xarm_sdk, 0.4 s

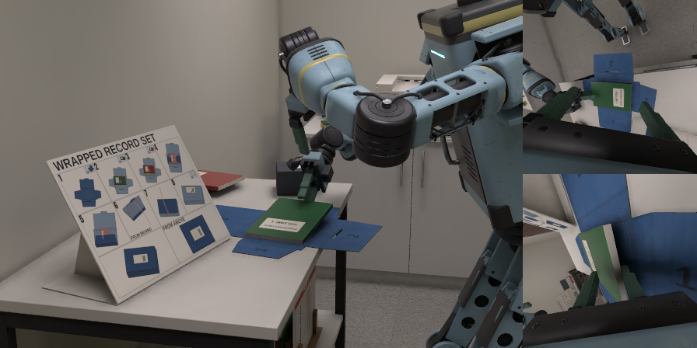R 430 -152 48, 28 75 -59, -22 -55 -80, 41. L 396 105 275, -19 -43 -88, 56 69 -46, 110. Base. Camera 423 1621 564, 6 -97 -24, -100 -6 -1
right.set_servo_cartesian([429.7, -151.9, 47.8, -126.4, 0.7, -21.1])
right.set_gripper_position(314)
left.set_servo_cartesian([396.5, 105.3, 275.2, -152.5, 6.2, 144.5])
left.set_gripper_position(850)
base.move(0.0, 0.0, 0.0)

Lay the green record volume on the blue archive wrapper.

right.set_servo_cartesian([427.2, -156.6, 34.5, -130.8, 0.7, -21.1])
right.set_gripper_position(313)
left.set_servo_cartesian([396.4, 105.3, 275.3, -152.5, 6.3, 144.4])
base.move(-0.1, -0.2, 0.0)
